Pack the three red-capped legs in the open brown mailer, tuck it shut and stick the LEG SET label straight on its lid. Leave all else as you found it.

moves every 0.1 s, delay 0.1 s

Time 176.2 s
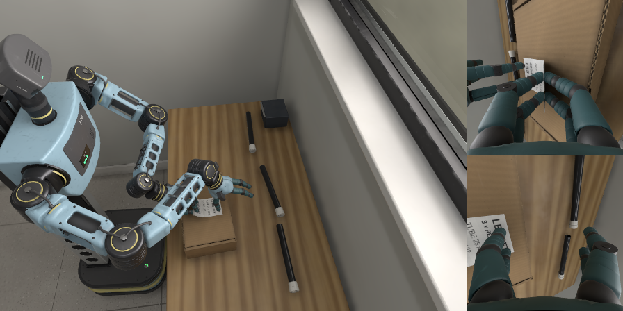C553 R498746387543590508588456518112t518433631i519566631m481565631r481433631e433687319 L463752381571570503431571486000t519504631i519492630m481494631r481505631e420717455

R495506500
R492506500r500500499
R490505499
R488505499
R486505498t500498499r500495498
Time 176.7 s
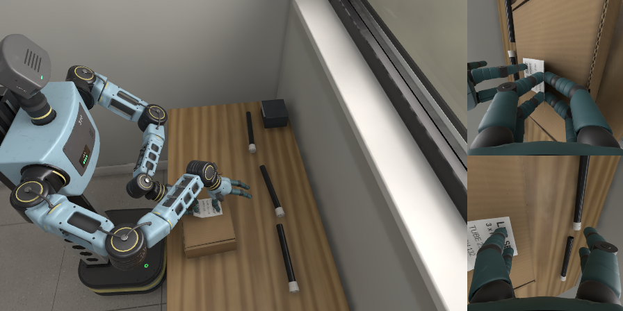C553 R496748388542590508588457518112t518436632i519566631m481565631r481438632e432688319 L463753381571570503431571486000t519504631i519492630m481494631r481505631e420717455

R486505498t501496498r500495498
R488505498t501494497
R491505499t500493497
Rt500492497r500495499
Rt500493497r500495498
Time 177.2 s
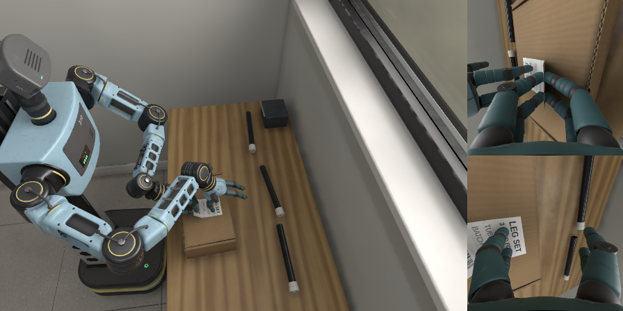C553 R492748387542590509588457518112t519437632i519566631m481565631r481436631e431688317 L462752381571570503431571486000t519504631i519492630m481493631r481505631e420717456

Rt500493497r500494498
Rr500493497
hold
Rt500495498r500493497
Rr500493497 Lt500499500i500497500m500498500r500501500
